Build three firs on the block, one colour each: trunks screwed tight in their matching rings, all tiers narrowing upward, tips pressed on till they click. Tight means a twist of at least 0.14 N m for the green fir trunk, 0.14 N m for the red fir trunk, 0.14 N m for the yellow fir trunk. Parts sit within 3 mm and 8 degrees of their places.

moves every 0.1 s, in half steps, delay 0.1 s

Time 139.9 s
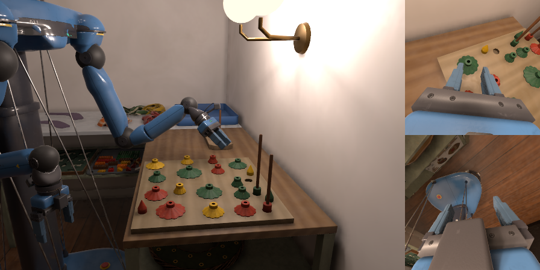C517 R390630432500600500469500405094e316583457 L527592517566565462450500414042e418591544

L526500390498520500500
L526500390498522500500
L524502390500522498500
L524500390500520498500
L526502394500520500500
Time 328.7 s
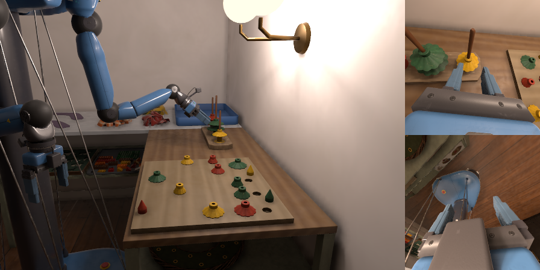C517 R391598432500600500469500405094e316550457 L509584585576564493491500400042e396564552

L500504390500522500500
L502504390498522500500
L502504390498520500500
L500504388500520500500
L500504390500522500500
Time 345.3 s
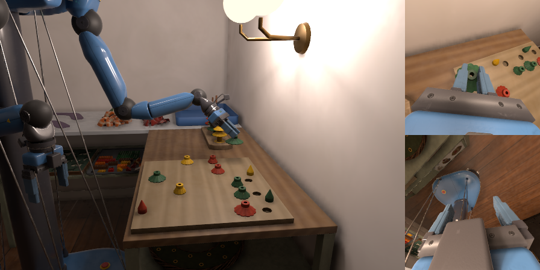C517 R390598432500600500469500405094e316550457 L536581538571564470462500408024e416559550

L486442596500482502500
L484444596502482500500
L484444598502482500500
L484444598500482500500
L484444598500482500500
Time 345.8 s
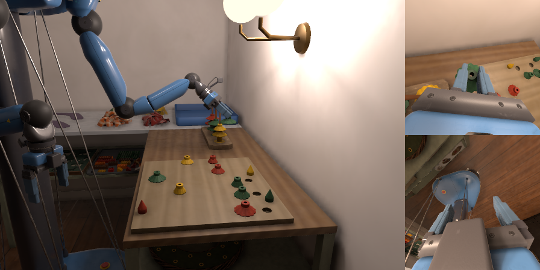C517 R391598432500600500469500405094e316550457 L532566565575564483477500403024e417558556

L484444596500482500500
L486442596500482500500
L484444596500482500500
L484446598500482500500
L482452600502482500500
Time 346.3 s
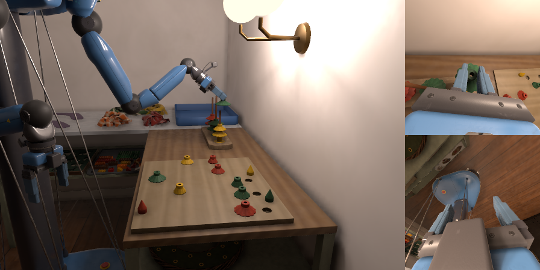C517 R391598432500600500469500405094e316550457 L527550592577564495494499400024e422555566

L482462602502482502500
L482476604500484500500
L482490598500484500500
L488504570500488500500
L494514538500494500500
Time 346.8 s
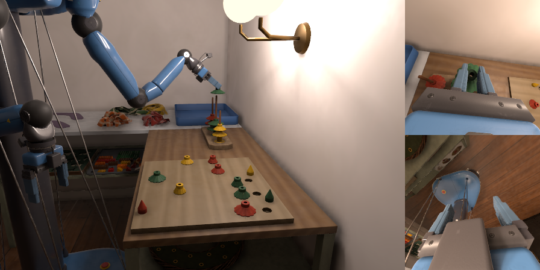C517 R391598432500600500469500405094e316550457 L522543619576564507510500400024e425551576

L498510514
hold
hold
hold
L498508500
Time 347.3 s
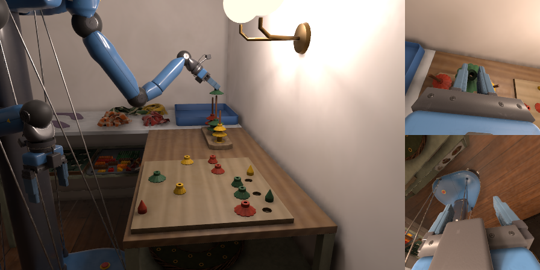C517 R391598432500600500469500405094e316550457 L522545622576564508511500401024e424551576

L498518500
L498526500
L500530500
L500544500
L500560500
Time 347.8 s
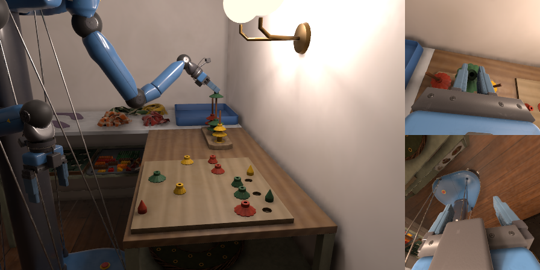C517 R391598432500600500469500405094e316550457 L522552622576564508511500401024e421553574

L498580500
L498590500
L498586500
L500572500
L500548500
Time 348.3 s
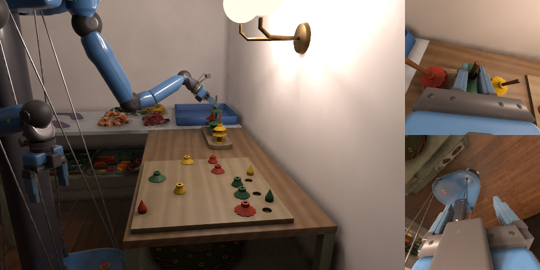C517 R391598432500600500469500405094e316550457 L522574623576564508511500401024e416556570

L498526498502498500518
L498512498
L500504500500500500500
hold
hold
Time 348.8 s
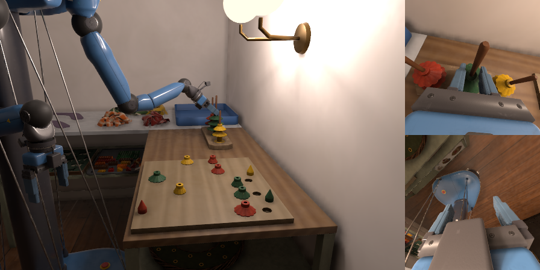C517 R390598432500600500469500405094e316550457 L522579622576564509512500401042e415557569

L500500500
hold
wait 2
L486492498
L470486496
L460480490
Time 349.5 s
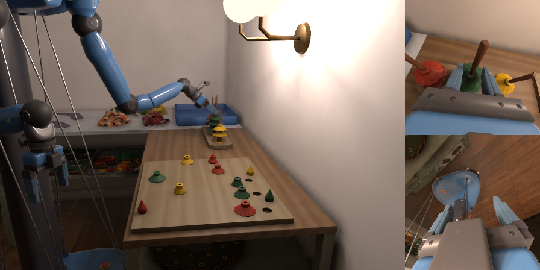C517 R391598432500600500469500405094e316550457 L519578622576564509512500401042e413558568

L458478478500504500500
L472480446500510500500
L486486414500514500500
L498492394500516500500
L504494386500518500500
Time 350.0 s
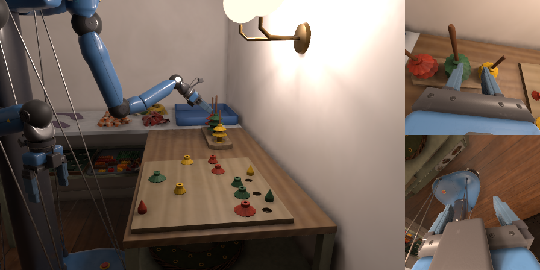C517 R390598432500600500469500405094e316551457 L512574605577564502502501400042e405561560

L508494386498520500500
L510492388498520500500
L512494388500520500500
L514494388500520500500
L516494388498520500500
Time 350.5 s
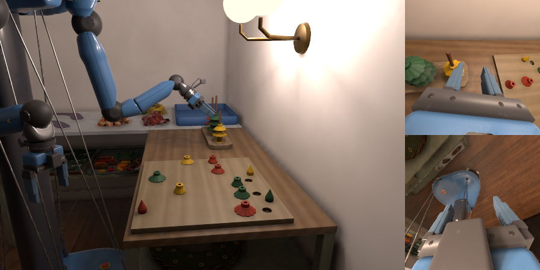C517 R390598432500600500469500405094e316551457 L515572573576564488484501401042e401563553

L516494386498520500500
L516492386500520500500
L516492388500520500500
L516494390498520500500
L516494388498520500500
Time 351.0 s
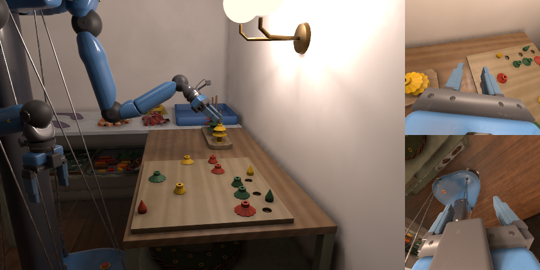C517 R390598432500600500469500405094e316550457 L520570542572565474466500406042e404563549

L514494388500520500500
L514494388500520500500
L514492388500520500500
L514494390498520500500
L514494390498520498500
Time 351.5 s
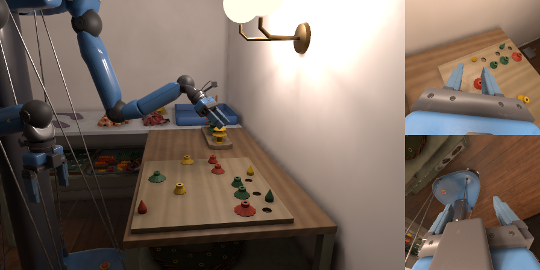C517 R390598432500600500469500405094e316550457 L524569511566565461449500414042e412561543

L514494390500520500500
L514494390500520500500
L516492390500520500500
L514492390500520500500
L514492388498518500500
